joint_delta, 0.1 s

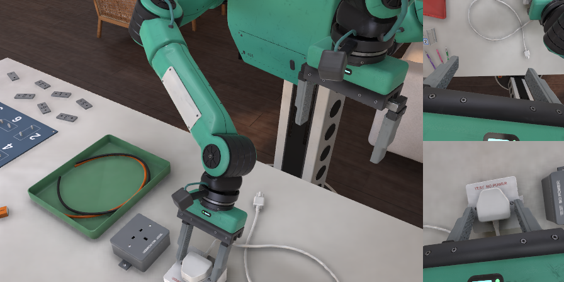R joints 94 -21 -113 56 -100 62 73, 652 266 57, 45 9 -89, 20 -98 0, 66. L joints -16 129 26 106 127 -84 29, 497 396 337, 0 0 -100, 0 -100 0, 110. Torso joints 570. Camera 928 587 668, -55 -57 -62, -72 70 -1

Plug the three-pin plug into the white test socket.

R510503508504506507496500
